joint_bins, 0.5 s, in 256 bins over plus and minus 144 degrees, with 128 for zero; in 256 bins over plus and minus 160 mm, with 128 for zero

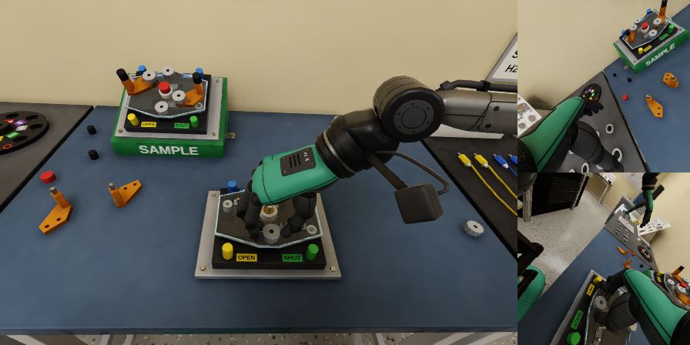R joints 141 73 -126 137 111 -46 -20, 366 -114 73, 1 3 -100, 26 96 3, 23, tips 15 27 124, 24 66 126, 6 65 126, -10 43 57, -22 42 52. L joints 56 84 -23 116 82 -76 20, 496 346 154, 0 0 -100, -99 17 0, 96, tips 15 12 123, 21 -106 124, 4 -106 125, -13 -107 122, -28 -104 102. Torso joints 181. Base. Head -16 32. Camera 175 -24 379, 69 -23 -69, -26 -96 6

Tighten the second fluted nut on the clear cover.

114 110 140 108 150 101 73 78 128 126 128 128 131 128 128 132 128 128 128 128 128 128 128 128 128 128 128 128 128 128 255 128 128 128 128 128 128 128 128 128 128 128 128 128 128 128 128 128 128 128 128 128
